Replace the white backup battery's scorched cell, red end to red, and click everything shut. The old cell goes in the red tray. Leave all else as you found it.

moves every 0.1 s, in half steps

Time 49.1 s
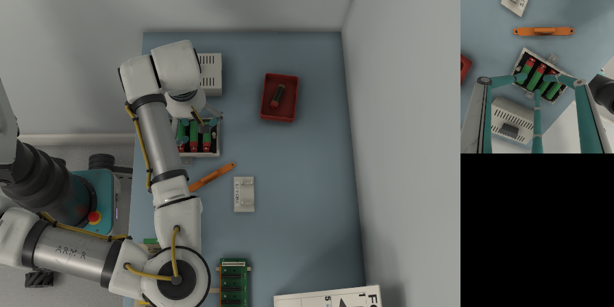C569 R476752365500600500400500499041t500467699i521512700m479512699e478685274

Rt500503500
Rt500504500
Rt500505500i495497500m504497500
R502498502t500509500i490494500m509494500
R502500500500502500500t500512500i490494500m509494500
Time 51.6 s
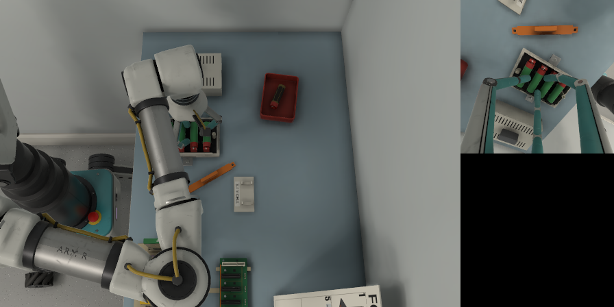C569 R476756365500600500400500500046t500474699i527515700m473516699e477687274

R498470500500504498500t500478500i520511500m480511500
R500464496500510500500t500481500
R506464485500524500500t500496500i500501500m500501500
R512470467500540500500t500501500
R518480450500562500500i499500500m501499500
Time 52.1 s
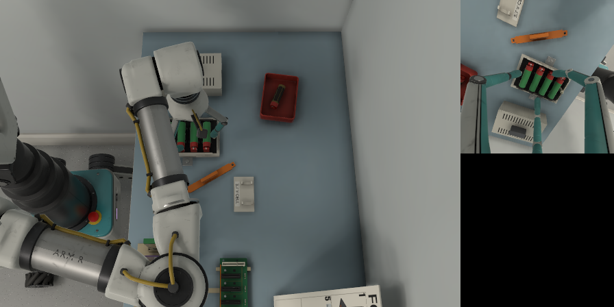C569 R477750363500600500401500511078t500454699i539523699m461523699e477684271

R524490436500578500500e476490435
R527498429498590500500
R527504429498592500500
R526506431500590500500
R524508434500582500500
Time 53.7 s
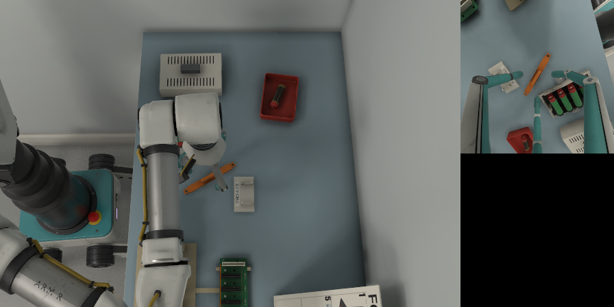C569 R486753340500600500450500586067t500461699i534520699m466520699e467685251

R500542502t500511500i490494500m510494500
R500532502500498500500t500511500i490494500m510494500
R498524502t500511500i490494500m510494500
Rt500511500i490494500m510494500
Rt500511500i490494500m510494500
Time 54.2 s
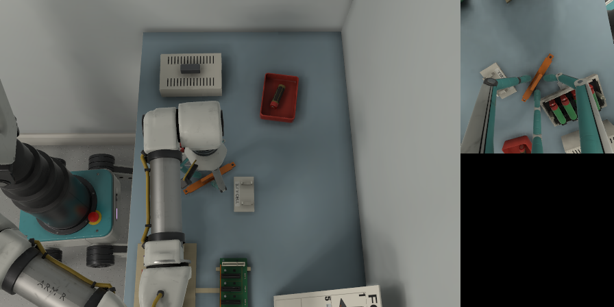C569 R486760340500600500448500586029t500479699i519511699m481511699e467689251

Rt500511500i490494500m510495500
Rt500501500i498499500m502499500
Rt500505498i492496497m507496497
Rt500507497i490494496m509494496
Rt500509498m510494497
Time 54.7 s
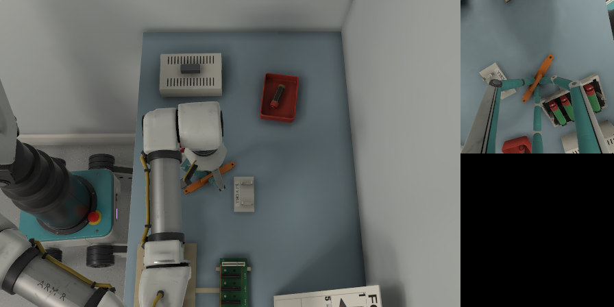C569 R486760340500600500448500586008t500488698i507505698m492505697e467689251

R498496504t500508498i495495498m506495498
R495480507500506500500m503496499
R492462515500512500500t500507498i495495498m505495498
R482448536500526500500e517472524
R469446557498538500500
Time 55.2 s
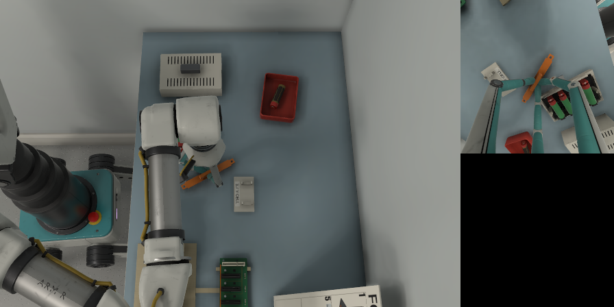C569 R485756342500600500454500589005t500488699i506505698m494505698e468687252

R459452576498546500500
R456462585498550500500
R453472589500550500500
R455478587500548500500
R461490574502540500500
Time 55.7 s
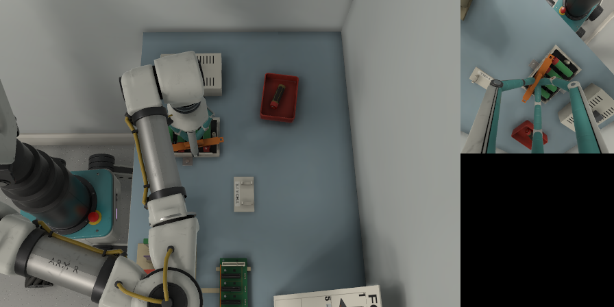C569 R477748359500600500486501599005t500488699i506505698m494505698e476684268

R469500555502530500500
R482506532
hold
hold
hold
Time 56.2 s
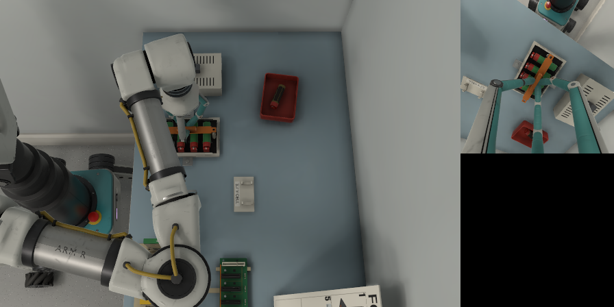C569 R474749366500600500499500600005t500488699i506505698m494505698e478684275

hold
R498502502
R498506502498502500500
R498510502
R498512502
R498512502
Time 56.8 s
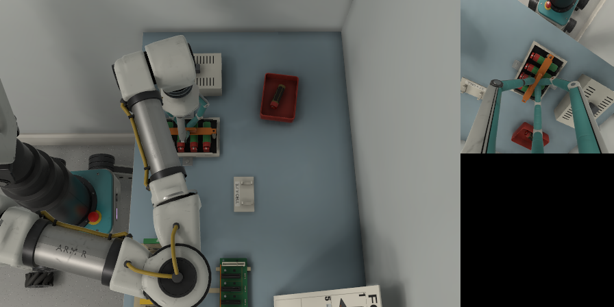C569 R474750366500600500500500600005t500488699i506505698m494505698e478685275

R498512502
R498512502
R498512502
R498514502
R498518502
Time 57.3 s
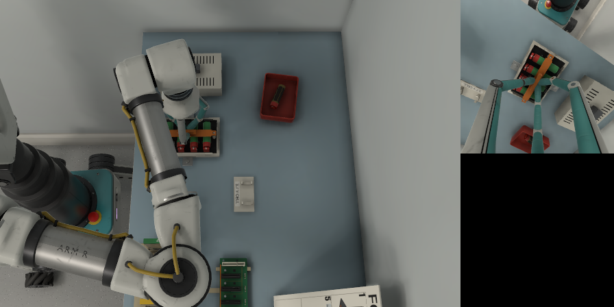C569 R473753366500600500500500600005t500488699i506505698m494505698e477687275

R498522500
R498524500
R498524500
hold
hold
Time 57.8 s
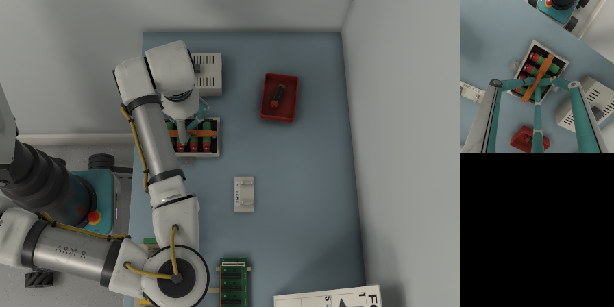C569 R474754366501600500500500600004t500488698i506505697m495505697e477688275

hold
R498510500t500503499i498498499m502498499
R498500500t500500501i500500501m500500501
R498492500t500499500i501500500m499500500
R498484502t500498500i502501500m498501500
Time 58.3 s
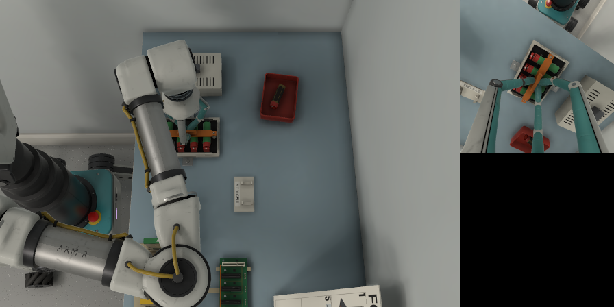C569 R474754366500600500500500600007t500487699i506506697m494506697e477688275

R498470502t500498500i502501500m498501500
R497460510t500497500i503501500m497501500e504472502
R498456532t500491500i510504501m489505501
R497460560t500485501i515507502m484507502
R499464591t500482501i519510502m481509502
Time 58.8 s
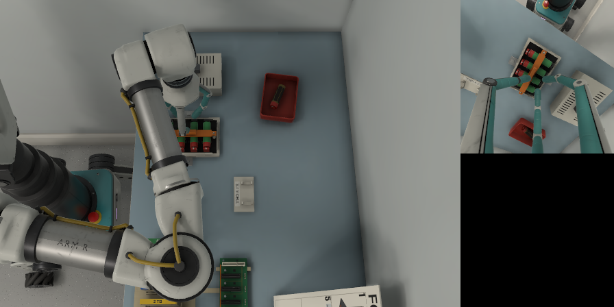C569 R474747371500600500500500600035t500474699i519512699m481512699e479683279

R499470613t500482501i518510501m482509501
R501476627t500482500i518510500m483510500
R501480631t500484500i515508500m484509500
R501484625t500491500
R498486615t500496500
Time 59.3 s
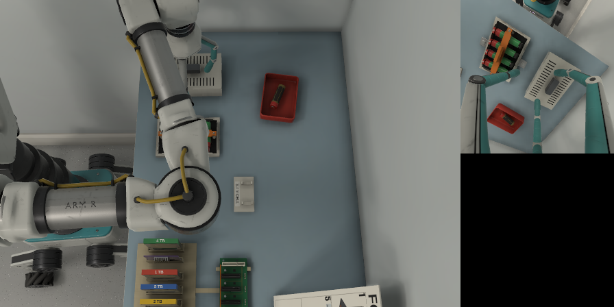C569 R474742397500600499500501600086t500450700i542525699m457525699e481680304

R499492591i502501500
R498496566502498498500
R499500538
R498500518
hold
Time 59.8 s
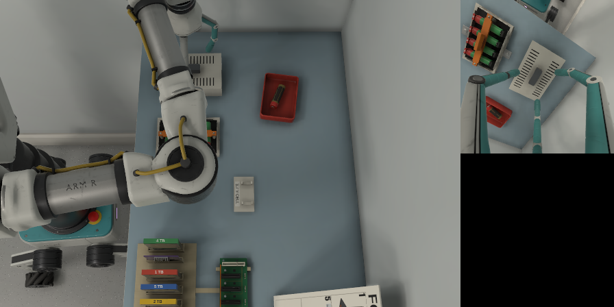C569 R475742407500600500499500600088t500450700i543525699m456525699e480679317

hold
hold
R498512500t500506500i495497500m505497500
R498526500500498500500t500511500i490494500m510494500e500510496
R498540500t500512500i490494500m510494500
R498542502t500512500i490494500m510494500
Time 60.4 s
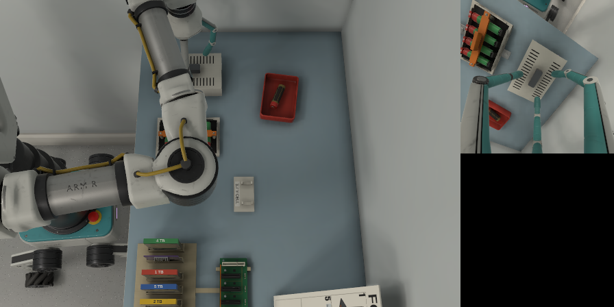C569 R475745407500600500499500600068t500460700i535520699m465520699e480680316

R498536502t500512500i490494500m510494500
R500524502t500512500i490494500m510494500
Rt500512500i490494500m510494500
Rt500512500i490494500m510494500
Rt500512500i490494500m510494500
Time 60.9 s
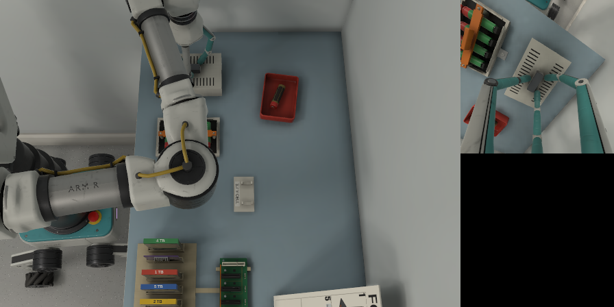C569 R475750407500600500499500600032t500479700i520511699m480512699e480683316

R496500502t500506500i490494500m510494500
Rt500503499i497498499m502498499
R498498500t500508496i493494496m507495496
R498486496t500514495i488491494m512491494
R498470486t500514495i487490494m513490494
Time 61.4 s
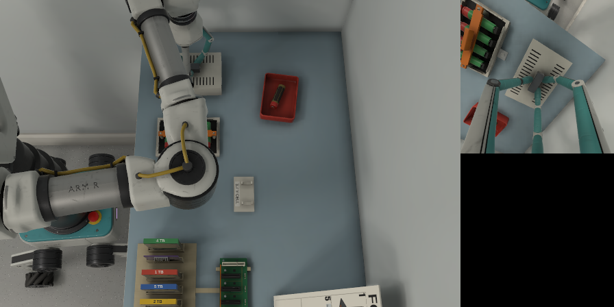C569 R475750407500600500499500600021t500483699i514509699m486510699e480683316

R497454459t500515495i486490494m514490494
R496448429i490490496m510491496
R498448401i492490496m509490496
R496452385i490490496m509491496
R495458376
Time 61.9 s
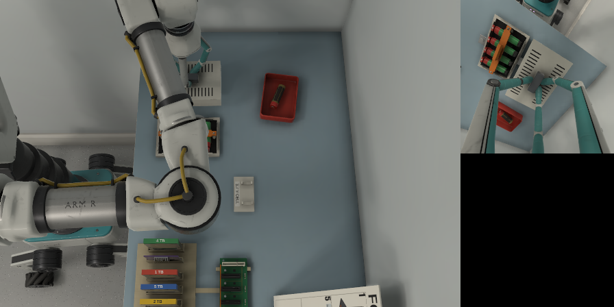C569 R474741393501600501499499600015t500483699i509509697m492509697e482679301

R495464375498502502500e492482378
R494476382
R494490397
R495508425
R497520455
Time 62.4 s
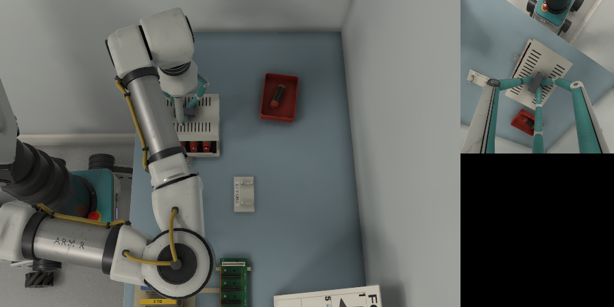C569 R473737369500600500499500600014t500483699i508509697m492509697e479678279

R498520480
hold
hold
hold
hold
R498506504496500502500
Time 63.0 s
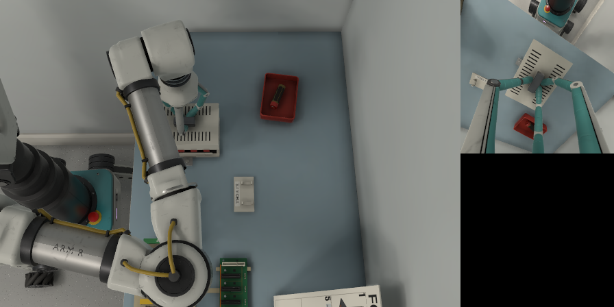C569 R474740366500600500499500600014t500483699i508509697m492509697e478679276

R500512504492500501500i492490495m508490496
R500522504490500503500
R500524504
R498526502496500502500
R498522502i493489496
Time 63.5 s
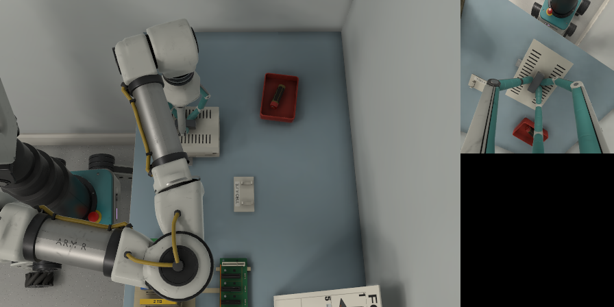C569 R474744366498600495499505600014t500483699i508509697m492509697e479681279

R498520502
R498518502
R498518502i491491496m508491496
R498520502
R498522502
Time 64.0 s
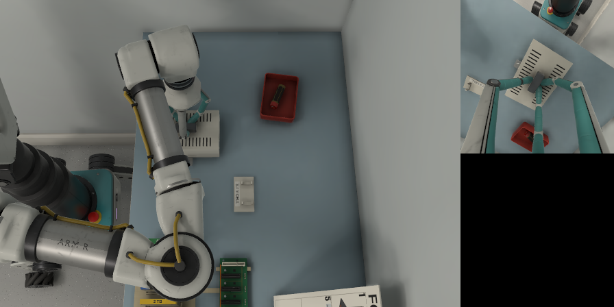C569 R474748366498600495499505600014t500483699i507509697m493509697e479683279

R498526502
R498524502
hold
hold
R496508500506500499500t500510498i495493498m505493498
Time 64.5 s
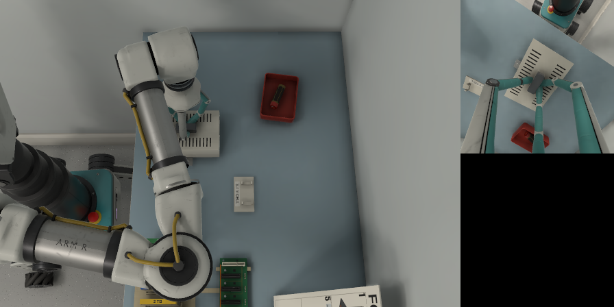C569 R474749366499600494499506600012t500483698i506509696m494509696e479684279

R496496500512500497500t500504499i498498499m502498499
R496488500t500499500i501500500m499500500
R496480500t500499500i501500500m499500500
R496466502t500498500i502500500m498500500
R498450502t500498500i502501500m498501500
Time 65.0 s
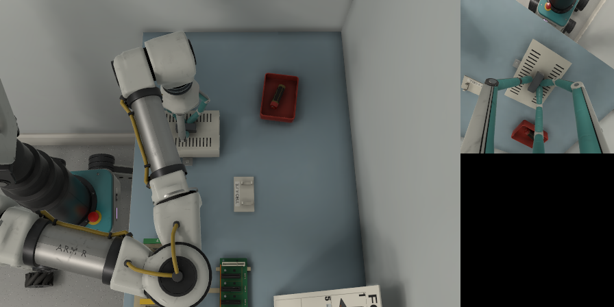C569 R474747366500600500499500600017t500481698i507510696m493510696e478684276

R498434502t500494500i508503501m492503501
R498422502t500488501i516506502m485506502
R498412502t500483501i521508502m480508502
R498410502t500481501i521509502m479508502e500442502
R498420502t500482500i519509501m481509501e496430498
